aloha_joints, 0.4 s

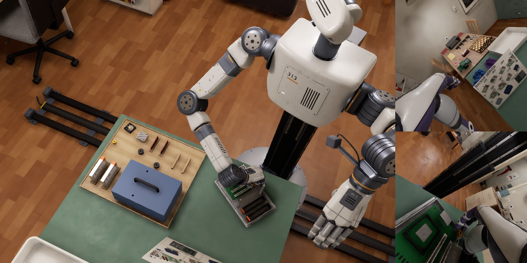R joints 41 23 -81 90 91 -77 -119, 301 6 38, -3 32 -95, -98 16 8, 12, tips 13 33 124, 24 59 125, 6 60 126, -9 40 62, -21 40 56. L joints 109 54 -66 104 82 -102 47, 521 258 603, 0 0 -100, -100 0 0, 96, tips 15 12 123, 21 -106 124, 4 -106 125, -13 -107 122, -28 -104 102. Torso joints 783. Base. Camera 954 171 1487, -42 -30 -86, -62 79 3
[1.900, 0.941, -1.148, 1.809, 1.427, -1.772, 0.815, 1.00, 0.015, 0.012, 0.123, 0.021, -0.106, 0.124, 0.004, -0.106, 0.125, -0.013, -0.107, 0.122, -0.028, -0.104, 0.102, 0.717, 0.407, -1.421, 1.575, 1.592, -1.337, -2.070, 0.12, 0.013, 0.033, 0.124, 0.024, 0.059, 0.125, 0.006, 0.060, 0.126, -0.009, 0.040, 0.062, -0.021, 0.040, 0.056, 0.783, 0.000, 0.000, 0.000]

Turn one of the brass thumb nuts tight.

[1.902, 0.940, -1.148, 1.810, 1.428, -1.774, 0.816, 1.00, 0.015, 0.012, 0.123, 0.021, -0.106, 0.124, 0.004, -0.106, 0.125, -0.013, -0.107, 0.122, -0.028, -0.104, 0.102, 0.885, 0.117, -1.629, 1.324, 1.578, -1.743, -2.616, 0.08, 0.015, 0.038, 0.124, 0.023, 0.056, 0.125, 0.006, 0.063, 0.125, -0.010, 0.040, 0.066, -0.021, 0.039, 0.060, 0.782, 0.000, 0.000, 0.000]
